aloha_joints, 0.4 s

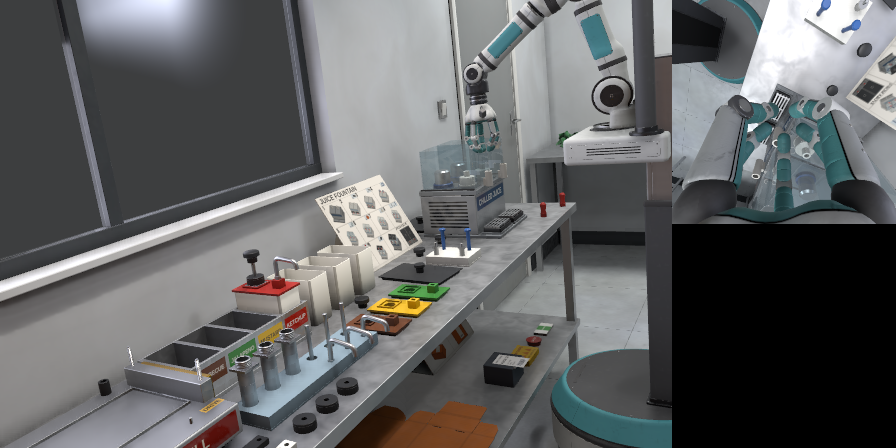R joints -8 8 122 4 53 32, 466 74 336, -5 5 -100, 89 -45 -7, 32, tips 0 -24 146, 23 -7 147, 14 20 146, -14 19 146, -23 -7 147. Torso joints 762. Base. Camera -358 2139 616, 57 -79 -21, -82 -56 -14
[-0.142, 0.133, 2.125, 0.076, 0.930, 0.567, 0.20, 0.000, -0.024, 0.146, 0.023, -0.007, 0.147, 0.014, 0.020, 0.146, -0.014, 0.019, 0.146, -0.023, -0.007, 0.147, 0.762, 0.000, 0.000, 0.000]

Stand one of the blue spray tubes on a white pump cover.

[-0.364, 0.303, 2.123, 0.058, 0.735, 0.858, 0.20, 0.000, -0.024, 0.146, 0.023, -0.008, 0.147, 0.014, 0.020, 0.146, -0.014, 0.019, 0.146, -0.023, -0.008, 0.147, 0.762, 0.000, 0.000, 0.000]
